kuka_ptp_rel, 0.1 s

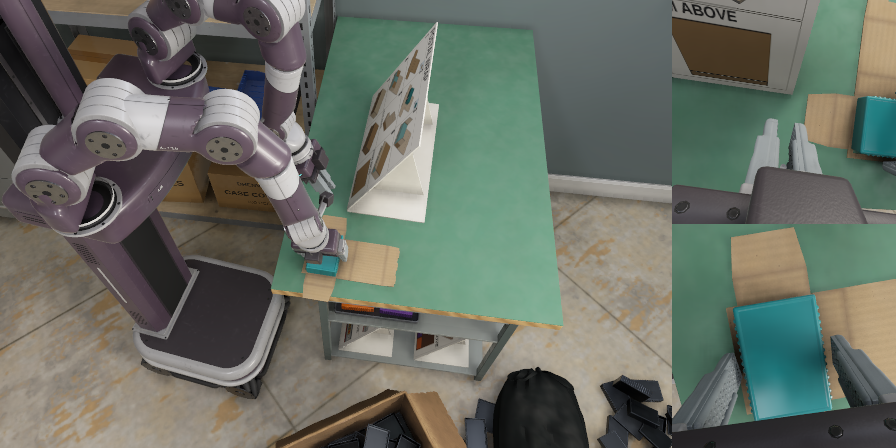R joints -17 53 32 82 77 17 26, 441 -11 24, 6 31 -95, 99 8 9, 84. L joints -13 47 26 120 11 -39 5, 406 136 69, 45 2 -89, 4 -100 0, 14. Torso joints 796. Base. Camera 649 -587 1035, -17 54 -83, 96 26 -2

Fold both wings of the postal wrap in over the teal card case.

R: PTP_REL {A1 0.10, A2 -0.78, A3 -1.42, A4 2.13, A5 -1.48, A6 -0.64, A7 1.79}
